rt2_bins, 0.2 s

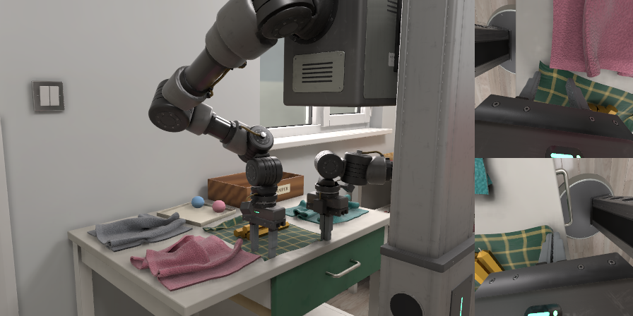R 226 -125 13, 0 0 -100, -100 -3 0, 2. L 271 86 14, 0 0 -100, 100 2 0, 50. Base. Camera -420 796 410, 74 -66 -15, -67 -74 0

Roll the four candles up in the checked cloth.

0 128 128 128 128 128 128 245 128 128 127 128 128 128 138 128 128 128
